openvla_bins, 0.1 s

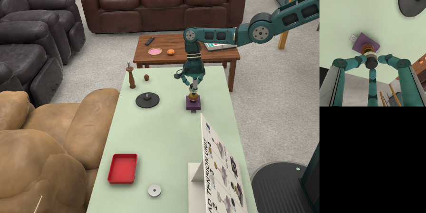R 155 -102 1220, 6 57 82, -7 -81 58, 33, tips 0 -26 152, 20 12 151, -22 13 152. Base. Camera 844, -7 -76 -65

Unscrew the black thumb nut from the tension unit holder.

128 128 128 131 162 157 56 128 128 128 129 129 128 128 128 128 128 128 128
